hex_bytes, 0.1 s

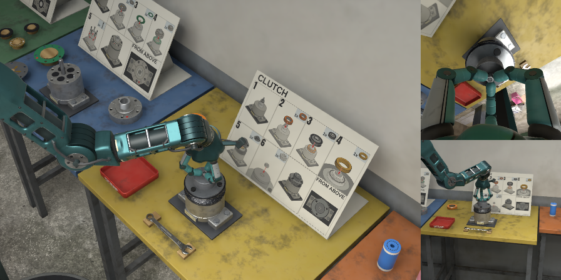R -13 1204 1026, 0 100 0, -46 0 -89, 13, tips 0 -15 136, 12 7 136, -13 7 137. Camera 2177, 0 72 69, 100 0 0

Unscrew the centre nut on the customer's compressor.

7FE80E7F78057F0A1DDFA800800800800800800800800800
